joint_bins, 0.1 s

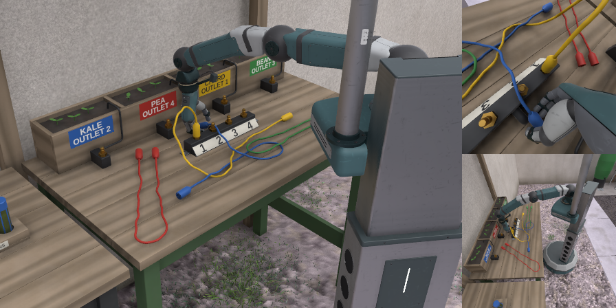R joints -47 86 31 69 -84, 513 439 878, 34 -52 -79, -57 55 -61, 31, tips 15 24 124, 21 70 125, 4 69 125. Torso joints 767. Base. Camera -1103 592 1783, 84 -13 -53, -14 -99 1

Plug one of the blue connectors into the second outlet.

128 128 128 128 128 63 128 130 128 128 126 128 128 126 128 128 128 128 128
